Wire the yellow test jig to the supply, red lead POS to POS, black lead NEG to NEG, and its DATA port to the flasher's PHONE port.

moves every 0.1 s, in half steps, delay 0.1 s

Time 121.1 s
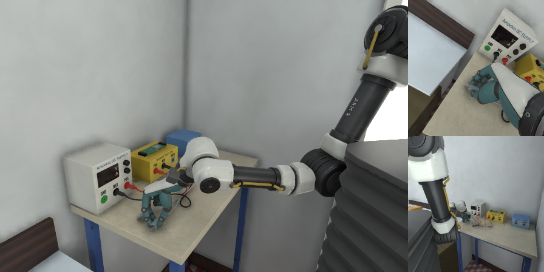C519 R474605384493598484409501542007t515536624i526557625m503558625r491540559l479539554e580567386

hold
Rr500501498l500501499
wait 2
Rm502483491r500501499l500501499
hold
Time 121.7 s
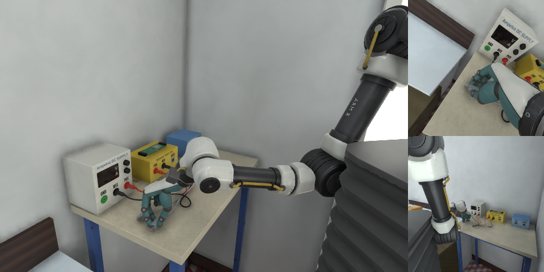C519 R474605384493598484409501542007t515536624i526557625m505558625r490541557l478541552e580567386

hold
Ri494483492m496485492r500502499
hold
hold
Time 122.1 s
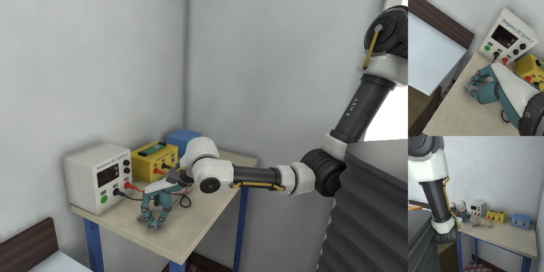C519 R474605384493598484409501542006t514536624i527555625m508559625r490543556l478541551e580567386

Rt507533484m497483491
hold
hold
hold
